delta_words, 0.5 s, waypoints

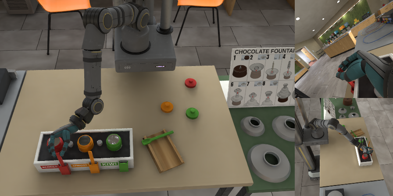R -288 816 432, 3 19 -98, -100 6 -2, 13, tips 13 25 105, 18 49 107, 4 51 106. Base. Camera 962, 2 77 64, 100 -2 0

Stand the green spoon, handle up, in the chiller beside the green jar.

R right 24 up 51 tipaway 5 ccw 7 tipleft 8 open 12t500496500i500510499m500507500 B500500500
